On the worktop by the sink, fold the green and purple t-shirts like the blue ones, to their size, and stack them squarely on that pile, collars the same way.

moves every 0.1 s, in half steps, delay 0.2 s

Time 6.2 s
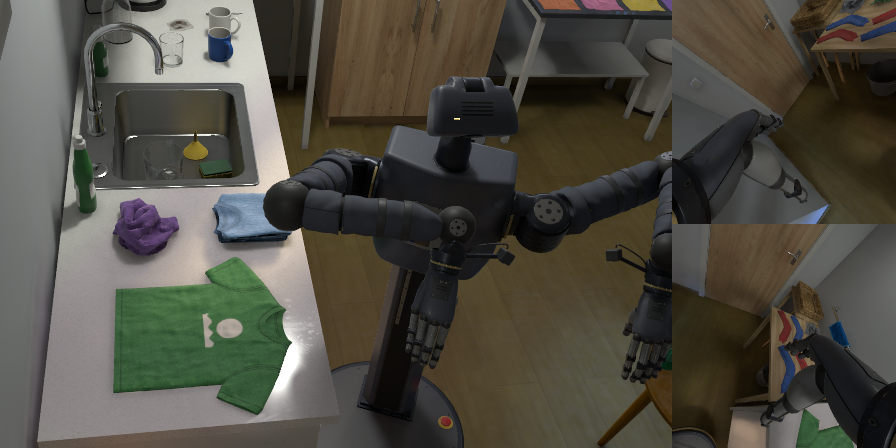C542 R575785490500600500474500404096t515488623i521606624m504606625r487607622l472604602e503742526 L678798499500600500526500596096t515512623i521394624m504394625r487393622l472396602e717755598

B500500425
R497500499 B500500421
B500500419
B500500418
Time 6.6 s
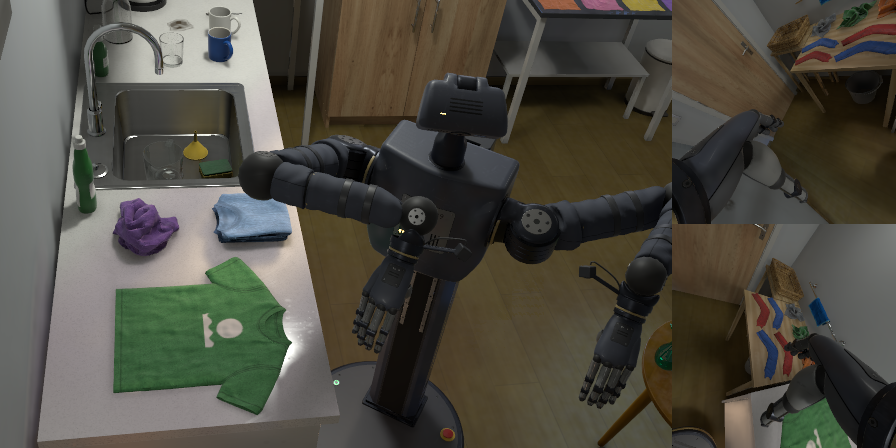C542 R552785496500600500454500411096t515488623i521606624m504606625r487607622l472604602e490742547 L654798483500600500546500589096t515512623i521394624m504394625r487393622l472396602e714755572

B500500418
B500500418
B500500421
B500500424
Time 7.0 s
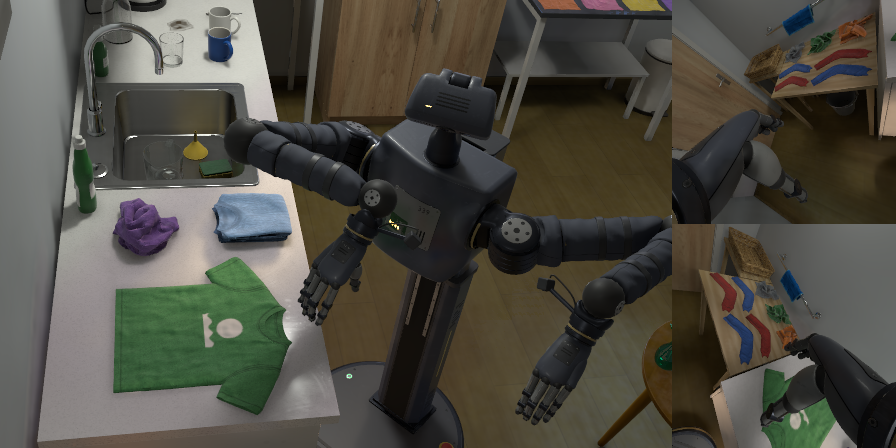C542 R528785509500600500433500425096t515488623i521606624m504606625r487607622l472604602e480742573 L624798471500600500567500575096t515512623i521394624m504394625r487393622l472396602e704755543

B500500429
B500500434
B500500441
B500500448
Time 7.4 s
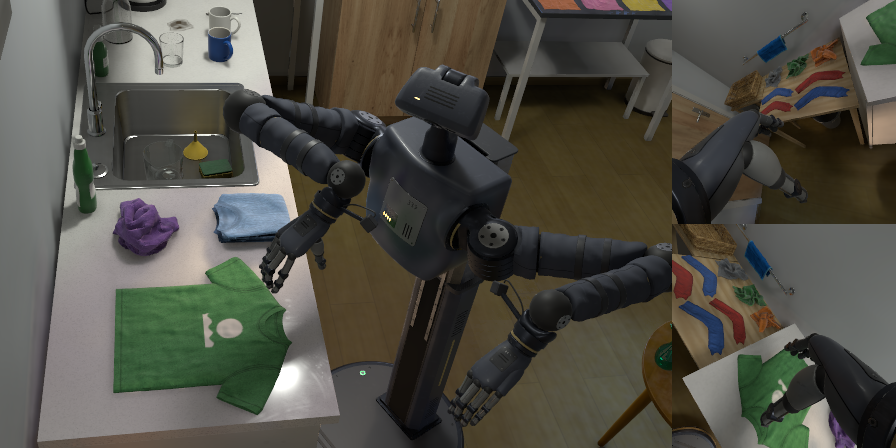C542 R511785524500600500420500440096t515488623i521606624m504606625r487607622l472604602e477742599 L598798467500600500580500560096t515512623i521394624m504394625r487393622l472396602e688755519

R502500499 B500500456
L503500501 B500500464
B500500473
B500500483
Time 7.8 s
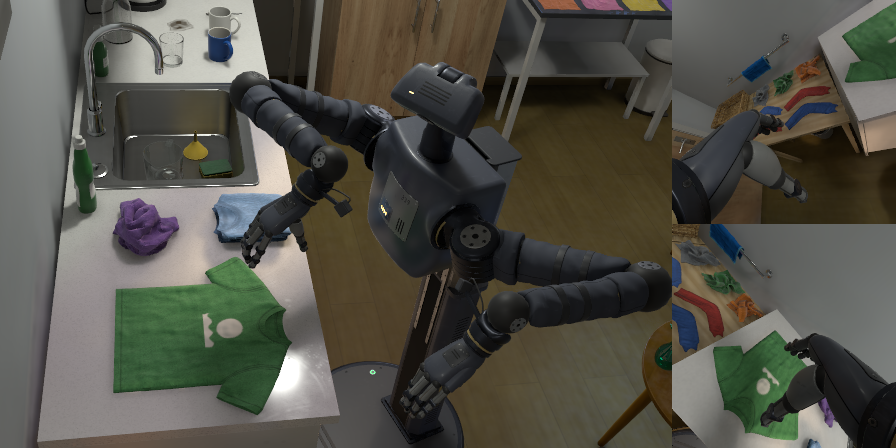C542 R499785539500600500411500455096t515488623i521606624m504606625r487607622l472604602e478742618 L575798468500600500589500545096t515512623i521394624m504394625r487393622l472396602e674755505

R501500497 L504500498 B500500492
hold
R502500499
hold
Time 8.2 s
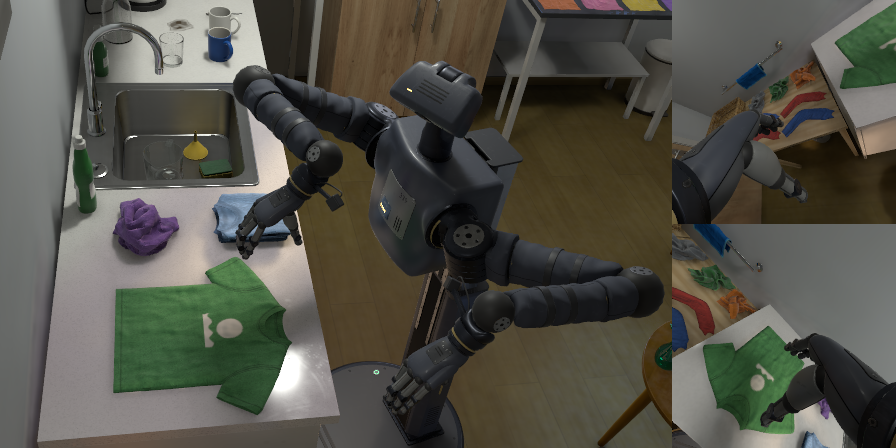C542 R497785543500600500409500459096t515488623i521606624m504606625r487607622l472604602e480742624 L570798469500600500591500541096t515512623i521394624m504394625r487393622l472396602e668755501

hold
hold
R500500500
R504502498499500498500
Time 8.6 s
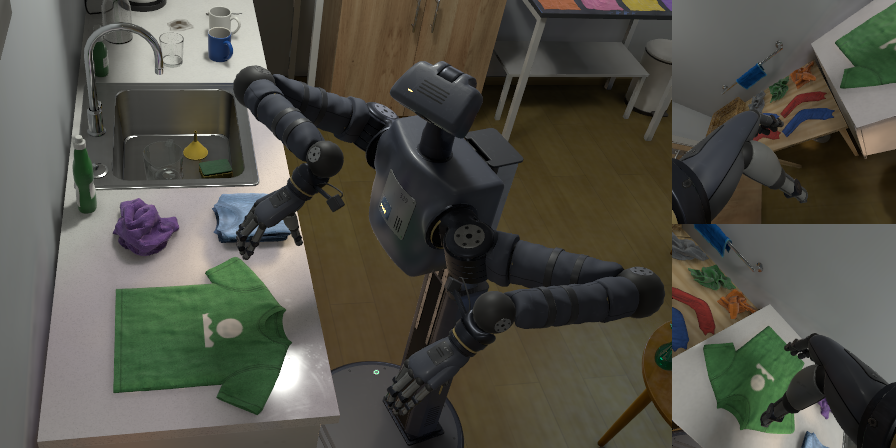C542 R497785543500600500409500459096t515488623i521606624m504606625r487607622l472604602e480742624 L570798469500600500591500541096t515512623i521394624m504394625r487393622l472396602e669755501

R510508497498498492500
R517512498498498483500e495508504
R523516498498498477500e495506509
R533520495494496470500e494510510
R543522492492496461500e488518512
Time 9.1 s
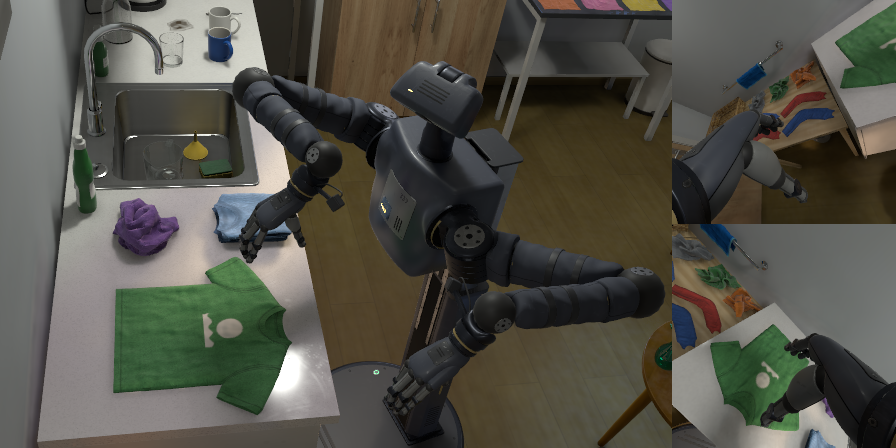C542 R499787542506600499409505458096t515488623i521606624m504606625r487607622l472604602e479743624 L570798469500600500591500541096t515512623i521394624m504394625r487393622l472396602e669755501

R552518492491498453500e487522515
R558512492490500447500e486524518
R564504491488500439500e487528520
R570490488485504434500e486530522
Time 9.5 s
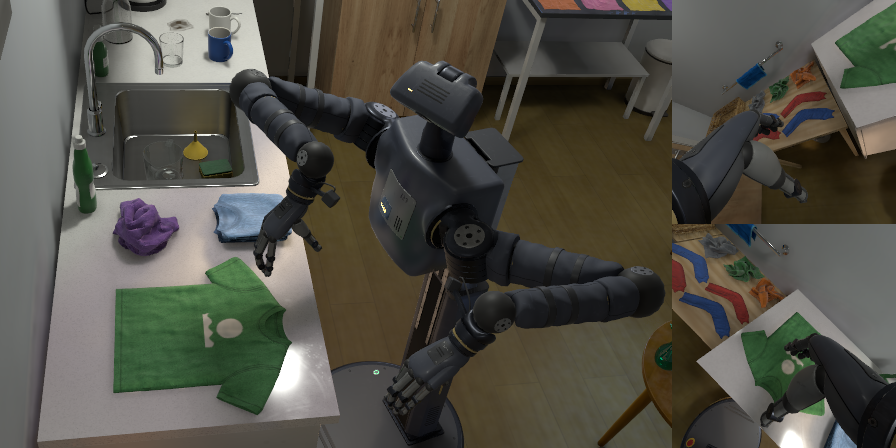C542 R508790541529596495414524455096t515488623i521606624m504606625r487607622l472604602e477746627 L570798469500600500591500541096t515512623i521394624m504394625r487393622l472396602e669755501

R569476486485510427500e485534525
R565458482483514419500e485536525
R554440478482518413500e485540529
R535422476483524410500e486542531
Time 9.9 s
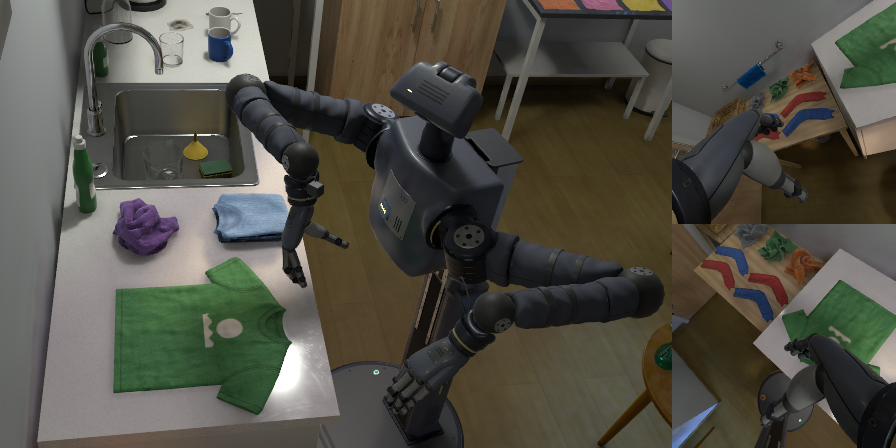C542 R526788538572567484435560453096t515488623i521606624m504606625r487607622l472604602e474752631 L570798469500600500591500541096t515512623i521394624m504394625r487393622l472396602e669755501

R511410472483530406500e488542535
R481400469485536401500e490544534
R447400468488542399500e491550536
R410408470492548397500e493548541
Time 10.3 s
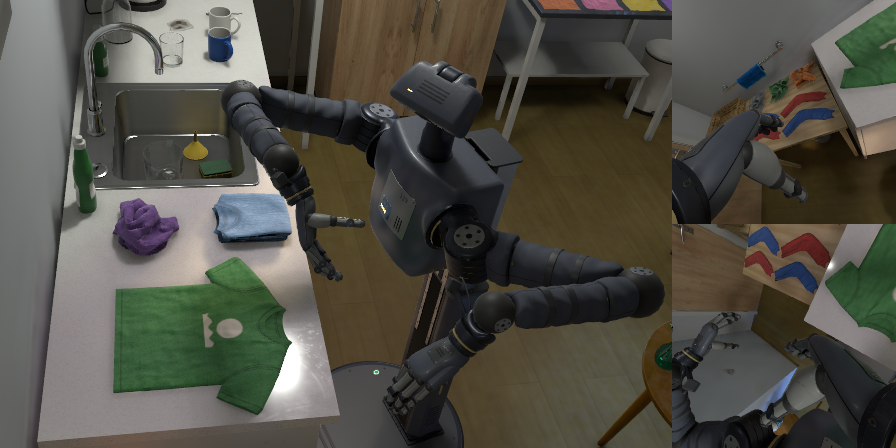C542 R535773533593516468469582452096t515488623i521606624m504606625r487607622l472604602e472760637 L570798469500600500591500541096t515512623i521394624m504394625r487393622l472396602e669755501

R376424474494552396500e496546542
R345450480499558394500e499548538
R321482489504560394500e500550540
R309522504509562395500
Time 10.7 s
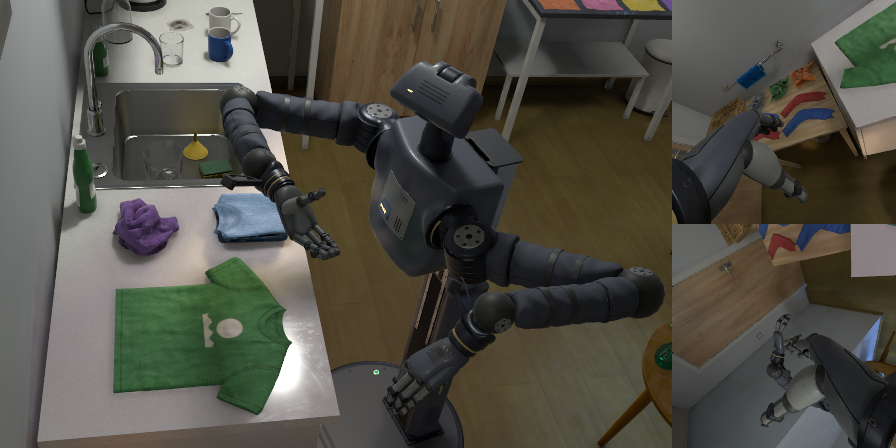C542 R516748524556444439522581446096t515488623i521606624m504606625r487607622l472604602e470770645 L570799469500600500591500541096t515512623i521394624m504394625r487393622l472396602e669755501

R305560520514564397500
R314594535520562399500e507536537
R334606539523558391500e505522524
R360606537519556384500e501498506
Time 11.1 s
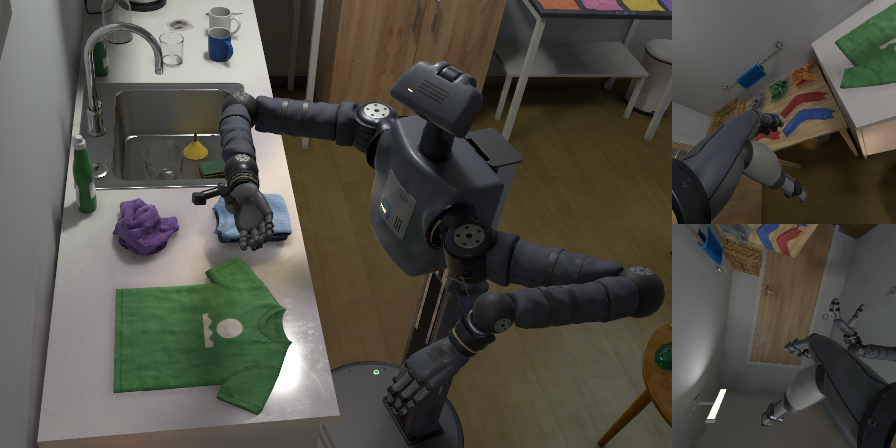C542 R473751524473436428549556433096t515488623i521606624m504606625r487607622l472604602e471779654 L570798469500600500591500541096t515512623i521394624m504394625r487393622l472396602e669755501

R389602541515558384500e498486496
R415604548513560389500e497484490
R443602557511560395500e497482490
R464594569507556401500e500488504
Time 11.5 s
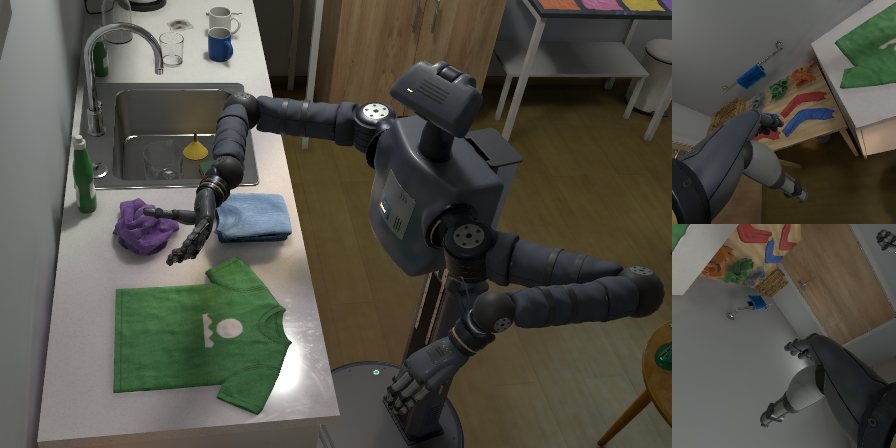C542 R440776533415496448550523416096t515488623i521606624m504606625r487607622l472604602e471781656 L570798469500600500591500541096t515512623i521394624m504394625r487393622l472396602e669755501

R480574577500550409500e503500521
R489556579495546418500e505508524
R500546573494544425500
R509536564494540432500
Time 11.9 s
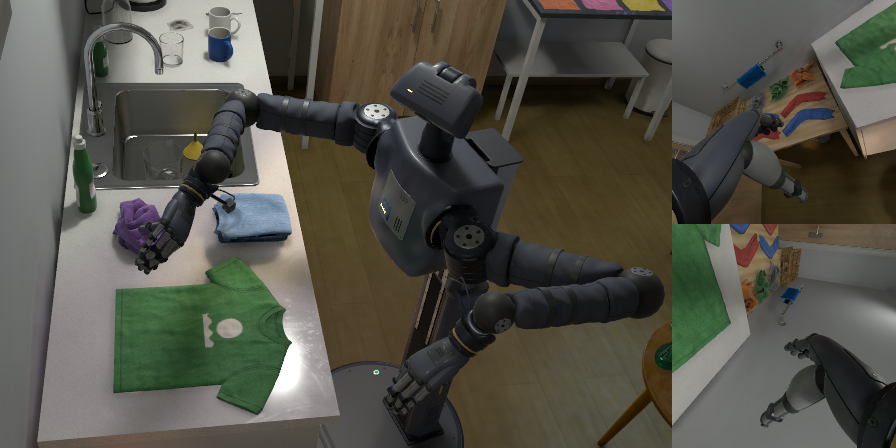C542 R431798549423561484520500402096t515488623i521606624m504606625r487607622l472604602e471779658 L570798469500600500591500541096t515512623i521394624m504394625r487393622l472396602e669755501

R516528555494534438500
R518520547495530444500
R519514540497526453500
R518508533499520461500
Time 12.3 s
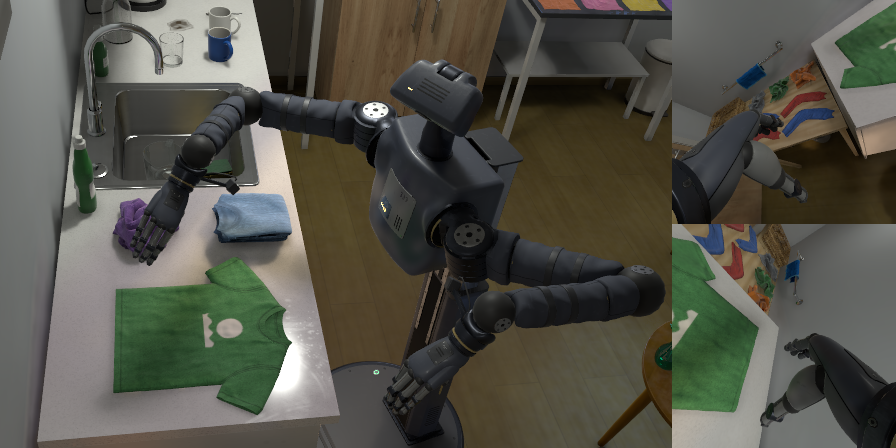C542 R434808564461592498488493401096t515488623i521606624m504606625r487607622l472604602e473781664 L570798469500600500591500541096t515512623i521394624m504394625r487393622l472396602e669754501

R518504527499516467500
R512502521499512476500
R509502514498510483500
R506502508499506489500
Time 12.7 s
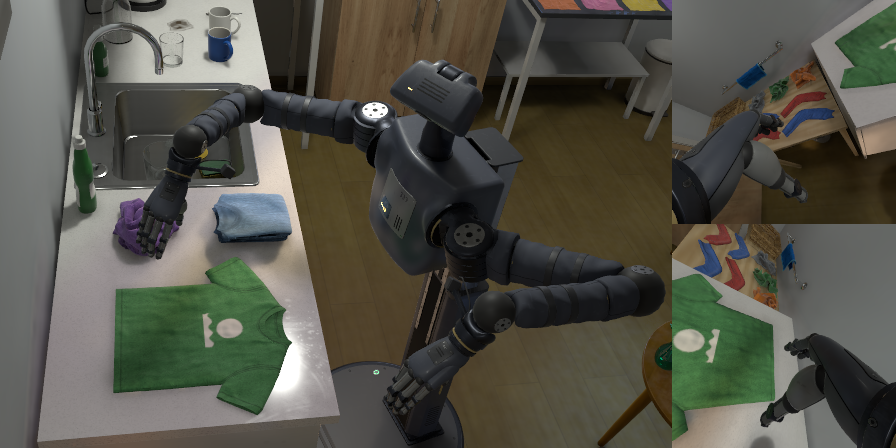C542 R439810571491600500471498404096t515488623i521606624m504606625r487607622l472604602e474782667 L570798469500600500591500541096t515512623i521394624m504394625r487393622l472396602e669754501

hold
hold
hold
R495500498t500501500i500499500m500499500r500499500l500499500 L487500504500504500500t500499500i500501500m500501500r500501500
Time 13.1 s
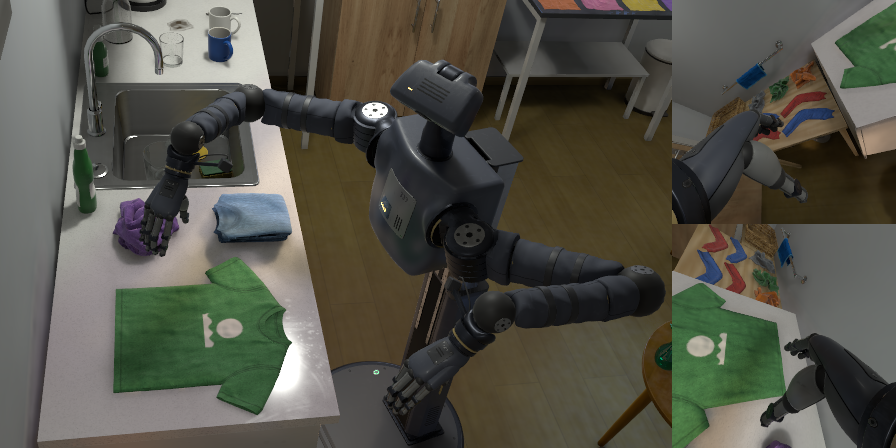C542 R441811573500600500466500406096t515488623i521606624m504606625r487607622l472604602e474782669 L570798469500600500591500541096t515512623i521394624m504394625r487393622l472396602e669754501

R490502498500498500500t500502501i500498501m500497500r500497500l500498501 L470502512500508500500t500498501i500502501m500503500r500503500l500502501
R485506496500496500500t500511503i500494502m500495500 L452504519500514500500t500489503i500506502m500505500
R479510494500496500500t500504501i500496501r500497500l500499501 L438506524500518500500t500496501i500504501r500504500l500502501
R475512494500496500500t500505501i500497501m500501500r500497500l500498501 L424508531500524500500t500495501i500503501m500499500l500502501
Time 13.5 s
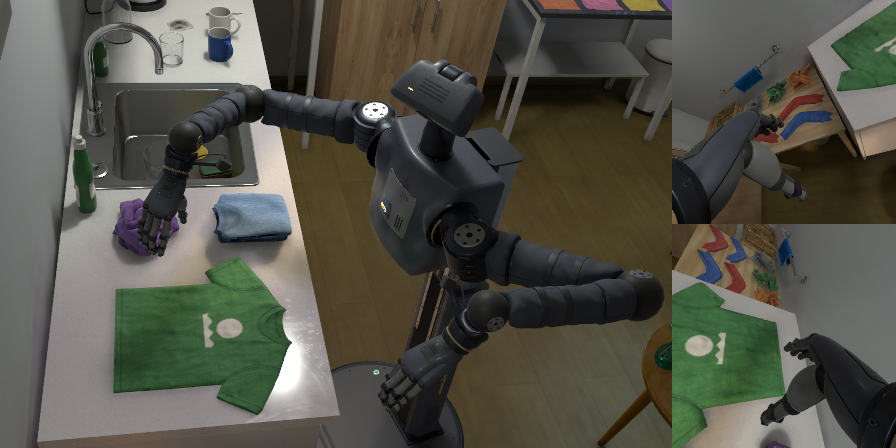C542 R440811573500600500467500406096t515490624i521604625m504604625r488604622l472603603e474782668 L566799471500600500593500538096t515510624i521396625m504396625r487395622l472397603e667754498

R472512493500494500500t500509501i500495501m500500501r500495500l500496502 L416510537500526500500t500491501i500505501m500500501r500504500l500503502e427530413
R472512493501494502500t500500499i500501499m500496500l500499501 L413512540500528500500t500500499i500499499m500504500r500503500l500501501
R472514493501494502500t500500499i500500499m500496500r500496500l500498501 L415514544501528502500t500500499i500500499m500504500r500505500
R475514494500494500500i500500499m500496500l500501500 L420514546501528502500i500500499m500504500l500503501
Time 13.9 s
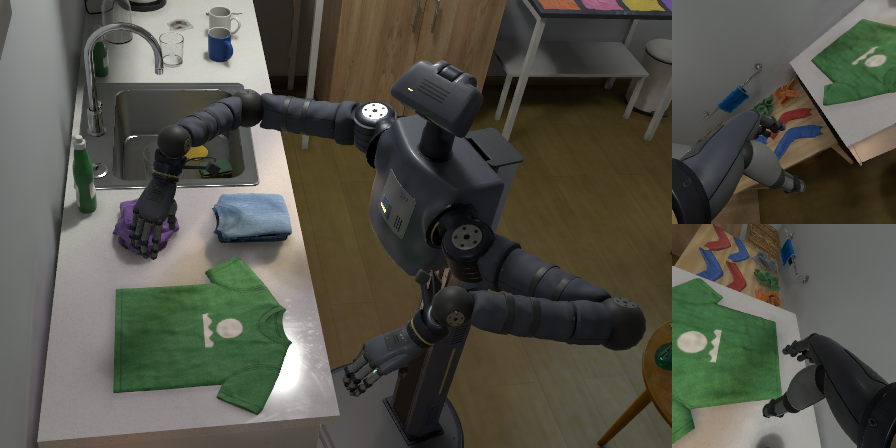C542 R434814572500600500471500404085t515500626i521597627m504603626r488600622l472600605e473784665 L549801478500600500598500520085t515500626i521403627m504397626r488400622l472400604e655758482

R476514496500494500500t500502500i500497500m500495500r500496500l500496502 L425514548500530500500t500496501m500501500r500504500l501505502
R476514496500494500500i500496500l500496502 L432516551500530500500t500479501i500509501m500506500r500503500l500504502
R478516495500494500500t500504500m500496500r500495500 L437518553500530500500t500496500i500504500m500504500r500504500l500501501
R478518495500494500500i500497500m500496500r500497500 L445518556498528501500m500504500l500503501
